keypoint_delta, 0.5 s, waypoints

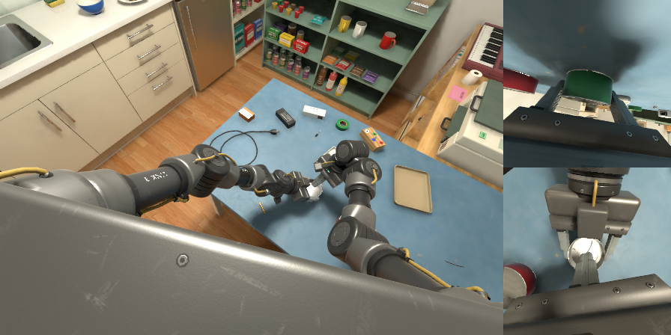R 249 764 359, -31 95 -8, -51 -9 86, 0. L 244 817 357, 75 64 18, -23 0 97, 78. Base. Camera 843, 0 87 49, 100 0 0

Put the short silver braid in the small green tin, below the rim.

R500516499502499498502500498 L500501500502500495499500506 B500500500
